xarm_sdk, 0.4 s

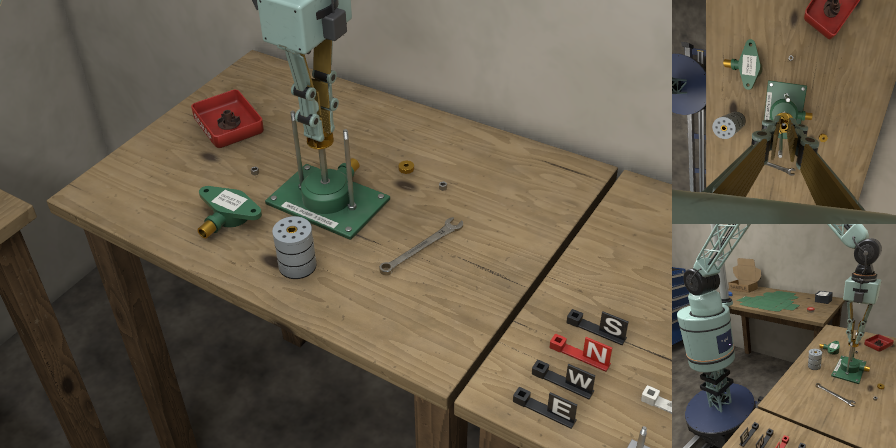R 860 10 167, 0 0 -100, 100 -1 0, 15. Camera -50 -753 997, 58 48 -66, 58 -81 -8
arm.set_servo_cartesian([859.9, 10.2, 167.0, 179.9, -0.1, 89.6])
arm.set_gripper_position(71)

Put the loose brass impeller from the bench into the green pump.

arm.set_servo_cartesian([860.2, 10.0, 156.4, 179.8, -0.1, 89.6])
arm.set_gripper_position(0)
